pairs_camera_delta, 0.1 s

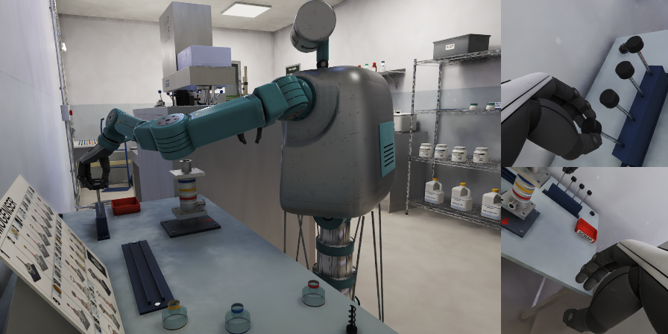R 1 -112 1396, 3 98 17, -98 6 -18, 38, tips 14 20 124, 24 73 125, 7 73 125. L -485 57 1045, 3 98 17, 100 -2 -7, 17, tips 15 -32 124, 24 -64 125, 7 -64 125. Base. Camera 393, -3 -98 -18

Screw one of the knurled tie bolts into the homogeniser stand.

R: position x=+0 y=+0 z=+0 thumb thumb_x=+0 thumb_y=+0 thumb_z=+0 middle middle_x=+0 middle_y=+0 middle_z=+0 | L: position x=-2 y=-40 z=-7 grip=-15 thumb thumb_x=+1 thumb_y=-17 thumb_z=-6 index index_x=-1 index_y=+9 index_z=-3 middle middle_x=+0 middle_y=+9 middle_z=-3
